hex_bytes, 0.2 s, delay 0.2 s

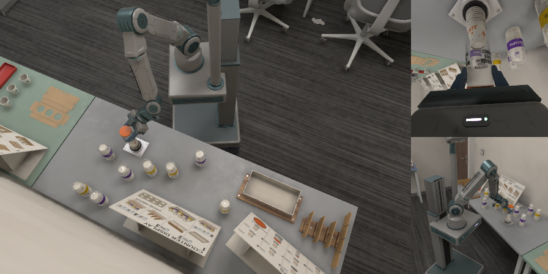R -429 1283 590, -70 62 -36, 46 0 -89, 55. Base. Camera 1443, -4 91 41, 100 4 0

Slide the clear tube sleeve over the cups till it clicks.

8A1802883800800800999800800800
